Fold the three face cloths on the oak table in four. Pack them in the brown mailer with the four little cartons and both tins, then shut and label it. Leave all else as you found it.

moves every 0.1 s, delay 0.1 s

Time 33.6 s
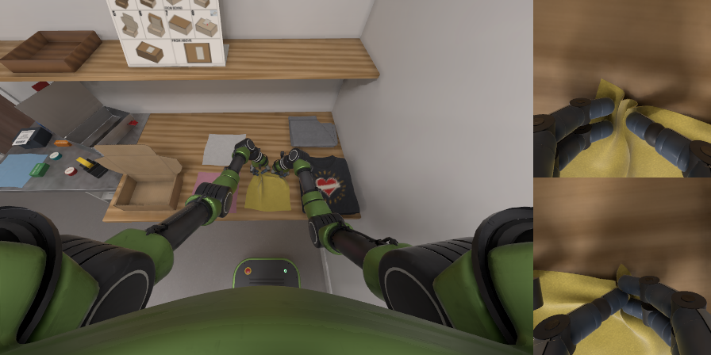C560 R520716381501598521600499500000t500497641i512505645m488506645e550646285 L492720385497600500600503501006t500510639i512487642m488487642e459632306 E500560

L501498499500500501500t500504504m500499502
Lt500506504i500496502m500496502
L501499499t500509504i500493503m500493503
Lt500512504i500491503m500490503
Lt500512504i500492502
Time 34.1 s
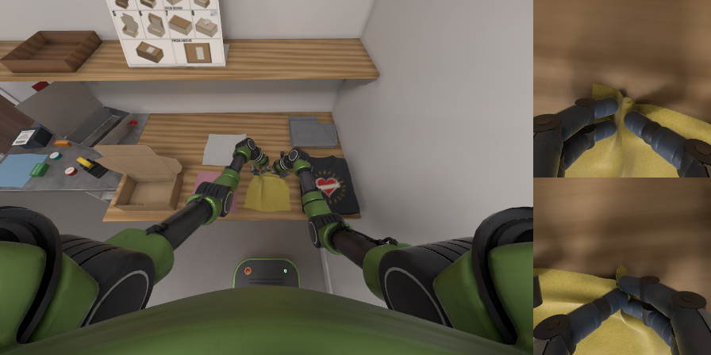C560 R520716381501598521600499500000t500497641i512505645m488506645e550646285 L492719386496600500600504501007t500511642i512487644m488487645e459632306 E500560

L500501498t500511503i500494501m500493501
Lt500510503
Lt500510503i500499500m500499500
Lt500510503
hold
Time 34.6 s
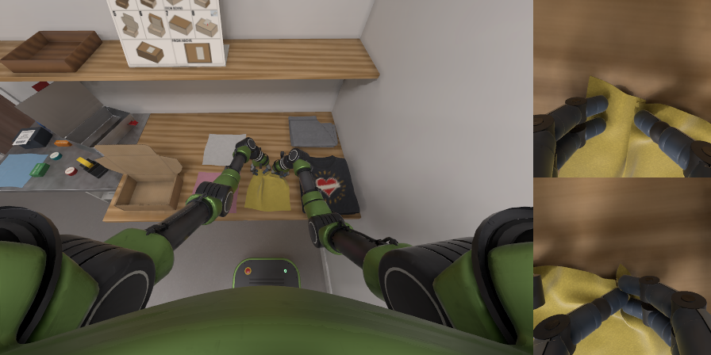C560 R520716381501598521600499500000t500497641i512505645m488506645e550646285 L492719386496600500600504501025t500520645i512479646m488478647e459632307 E500560

Lt500509502
Lt500508502
Lt500503501
Lt500496499i500503499m500504499
L501504498t500497500i500504500m500504500
Lt500496500m500504500
L500503498500500502500i500504501m500504501
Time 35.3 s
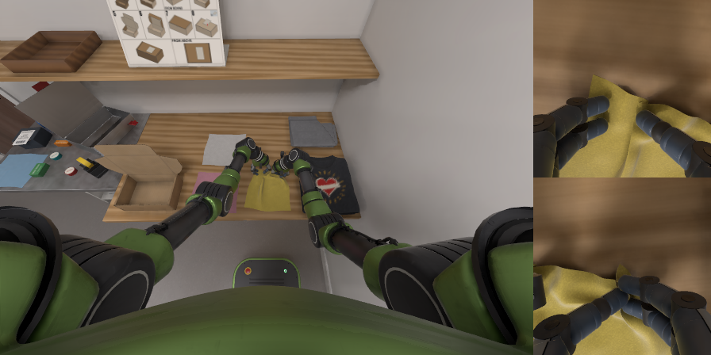C560 R520716381501598521600499500000t500497641i512505645m488506645e550646285 L493719386497600500600503501023t500521644i512481646m488481646e459631307 E500560

L500503497t500498501m500503500
L500503497t500498501i500505500m500504500
Lt500498501
L499503497499500502500t500497501i500505500m500505500
L499503497t500497501
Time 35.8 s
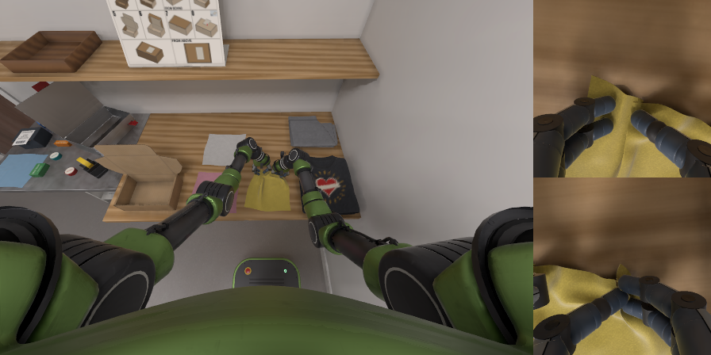C560 R520716381501598521600499500000t500497641i512505645m488506645e550646285 L494719386496600500600504501013t500516645i512487647m488486647e460631307 E500560

L500503497t500497501i500505500m500505500
L500503497500500502500t500497501i500506500m500505500
Lt500496501i500506500m500505500
Lt500496501i500506500m500506500
Lt500496501i500506500m500506500
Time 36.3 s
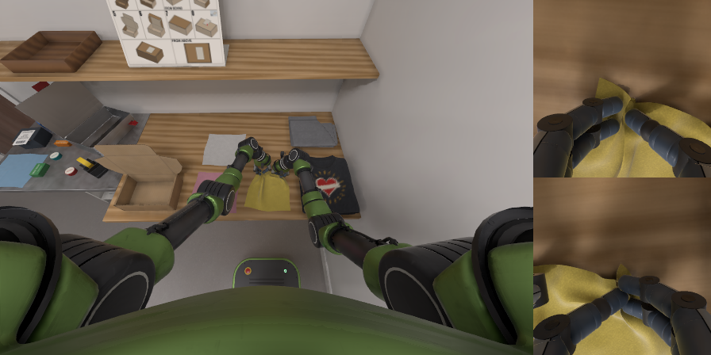C560 R520716381501598521600499500000t500497641i512505645m488506645e550646285 L494718386494600500600506500000t500510645i512494647m488492647e461631307 E500560

Lt500496500i500506499m500506499
Lt500498500i500503499m500503499
L498504497t500488495i500511495m500510496
Lt500480489i500518491m500516492
Lt500476485i500522488m500519489
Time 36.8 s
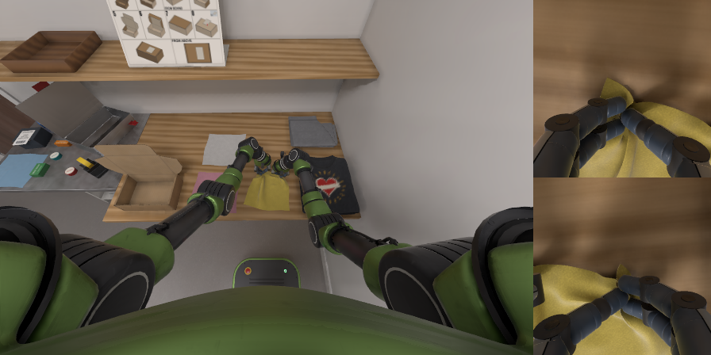C560 R520716381501598521600499500000t500497641i512505645m488506645e550646285 L494718386494600500600506500000t500508646i512495648m488497647e461631307 E500560

Lt500477486m500518490
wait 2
L500502497
L500500497
L500499497
L500498498
L499497498
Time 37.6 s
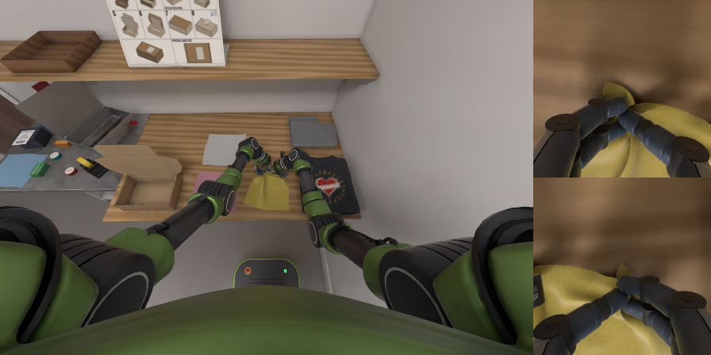C560 R520716381501598521600499500000t500497641i512505645m488506645e550646285 L494718386493600500600507500000t500506645i512496647m488499646e461631307 E500560

L499496498
L499495498
L500495498
L500495499
L500495499
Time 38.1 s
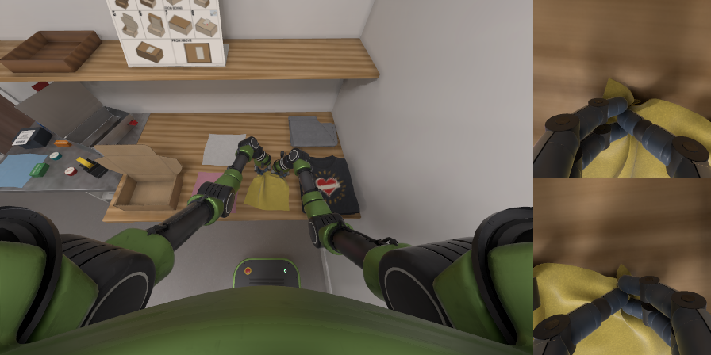C560 R520716381501598521600499500000t500497641i512505645m488506645e550646284 L494717385493600500600507500000t500504644i512496647m488501645e461632306 E500560

L500496499
hold
hold
hold
hold
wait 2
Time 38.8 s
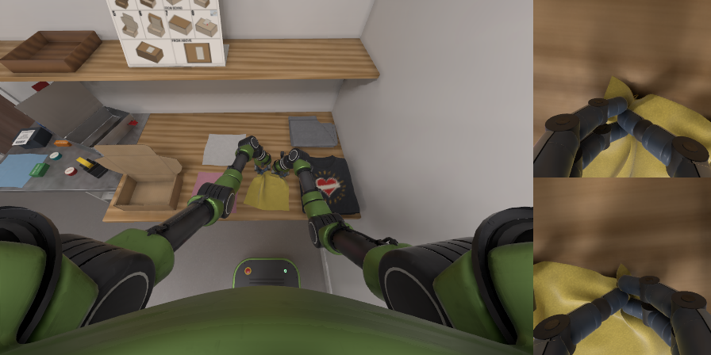C560 R520716381501598521600499500000t500497641i512505645m488506645e550646284 L494716386493600500600507500000t500504644i512496647m488501645e461632305 E500560

hold
hold
hold
hold
Lt500480488
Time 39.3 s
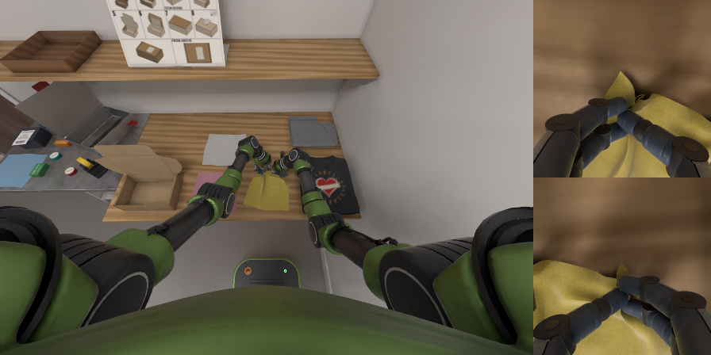C560 R520716381501598521600499500000t500497641i512505645m488506645e550646284 L494716386493600500600507500000t500504644i512496647m488501645e461632305 E500560

Li500518490
hold
R500500500499500500500 L497499499500500499500
R501500502497500500500 L490500500500500497500
R503501504495500500500 L484502500500500495500
R503501505494500500500 L486505500i500516491
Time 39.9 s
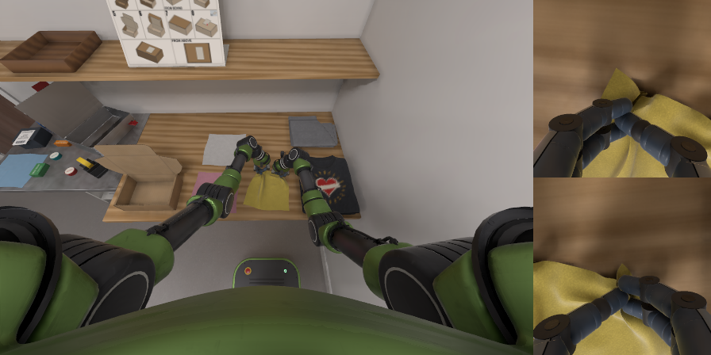C560 R520716381501598519600499500000t500497641i512505645m488506645e550646286 L492716386495600500600505500000t500502643i512500646m488501645e460632305 E500560

R503501506493500500500 L491507499
R503501505493500500500 L496507499
R504501505493500500500 L496504499t500489494i500508494m500508495
R504501505494500500500 L493502499t500482490i500516491m500514492
R504501505494500500500 L488500498i500516491
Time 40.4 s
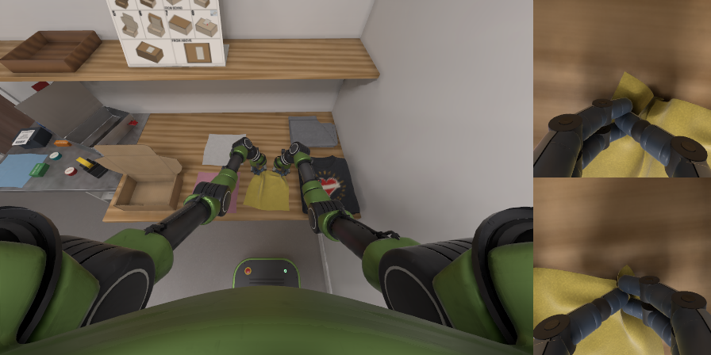C560 R522718384501600508600499500000t500497641i512505645m488506645e550641294 L489719386498600500600502500000t500502643i512500645m488500645e458632306 E500560

R503501506493500499500 L484500498
R502500505494500499500 L483500498
R501500503496500500500i500486493 L482500498
L483500498
L483500498
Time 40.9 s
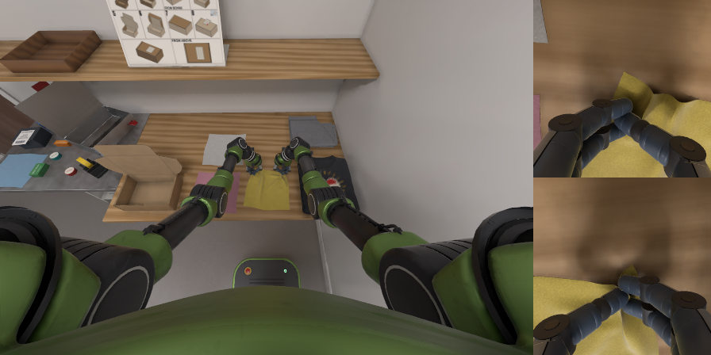C560 R523718386502600500600498500000t500497641i512505645m488506645e549634304 L482719386498600500600502500000t500501643i512501645m488500645e455633305 E500560

L483500498
L483500498
L486500498
L491500499
hold
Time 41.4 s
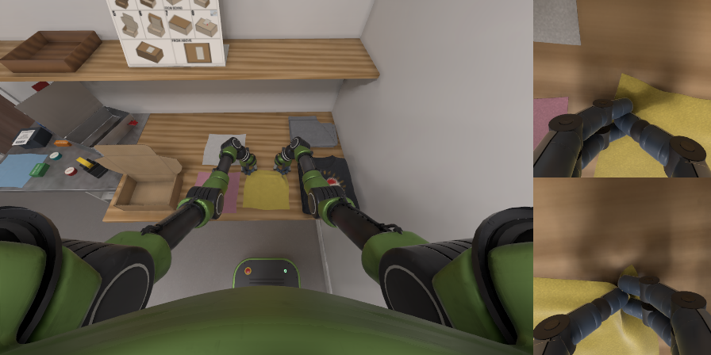C560 R523718386501600500600499500000t500497641i512505645m488506645e549634304 L476719386498600500600502500000t500501643i512501645m488500645e452634304 E500560

L498500498
hold
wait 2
R502498499t500514493i500488494m500487494
R504497499t500505498i500495497m500494497
R505497499t500493502i500505500m500504500
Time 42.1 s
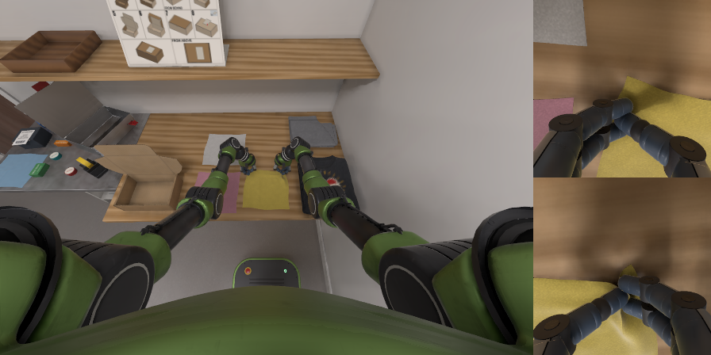C560 R524718386501600500600499500000t500497642i512505645m488506645e550634304 L475719386498600500600502500000t500501643i512501645m488500645e451634304 E500560

R505497498t500489504i500508502m500507502
R505497499t500484504i500512502m500512502
R504496499t500490502i500508501m500508501 L500499498t500483490
R505491498t500491500i500508500m500508500 L500496498t500489494i500509495m500509495
R506485496t500497500i500503500m500503500 L500490498t500499499i500499499m500499499
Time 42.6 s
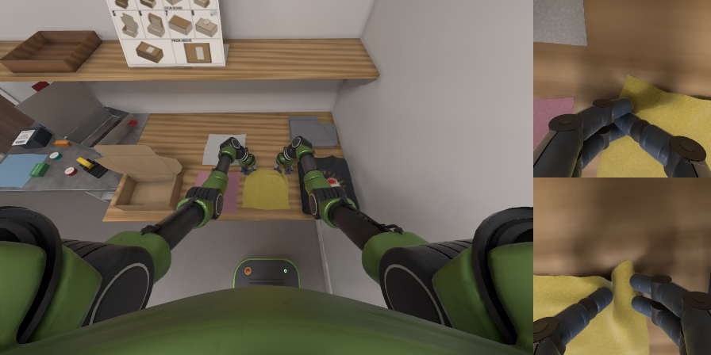C560 R526717386501600500600499500018t500481645i512517647m488517646e551635303 L475719386498600500600502500000t500502643i512500646m488500645e451635304 E500560

R507479494t500495500i500506500m500506500 L497481497t500512503i500487501m500487502
R507476492 L495474495t500513503i500487501m500487502
R505482493t500497500 L495479495i500489501m500489502
R502490495 L497489496t500506501m500494500
hold
